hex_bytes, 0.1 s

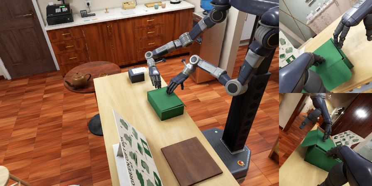R 76 851 1229, 6 91 -40, 16 -40 -90, 96, tips 15 -12 123, 21 101 125, 4 107 125, -12 107 122, -28 104 102. L 187 826 1125, -10 99 -4, 93 10 34, 96, tips 15 10 123, 21 -105 124, 4 -106 125, -13 -105 122, -28 -104 102. Base. Camera 914, -4 60 80, 100 7 0

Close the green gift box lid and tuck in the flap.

8008008008008008001AA8008008008017F38008008008008008008008008008008057E07D98008008003F180080080080080E805800800800801813801800800800800800800
